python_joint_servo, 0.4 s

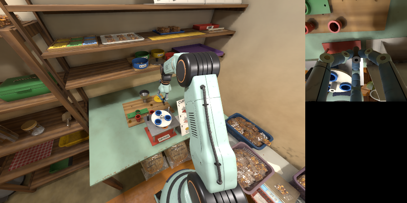R joints 16 37 81 2 60 108, 551 -152 1022, -4 2 -100, -57 -82 1, 12, tips 0 -14 146, 12 6 147, -12 6 146. Torso joints 320. Base. Head -24 44. Camera 43 176 1576, 65 -30 -70, -41 -91 0
arm.servo_j([0.273, 0.651, 1.413, 0.029, 1.050, 1.887])
arm.gripper.move(0.012)
arm.move_thumb(0.000, -0.014, 0.146)
arm.move_index(0.012, 0.006, 0.147)
arm.move_middle(-0.012, 0.006, 0.146)
torso.move(0.320)
base.move(0.000, 0.000, 0.000)
head.move(-0.425, 0.769)

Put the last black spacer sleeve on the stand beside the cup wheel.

arm.servo_j([0.298, 0.407, 1.669, 0.027, 1.014, 1.791])
arm.gripper.move(0.000)
arm.move_thumb(0.000, -0.002, 0.140)
arm.move_index(-0.005, -0.003, 0.137)
arm.move_middle(0.003, -0.001, 0.137)
head.move(-0.423, 0.769)
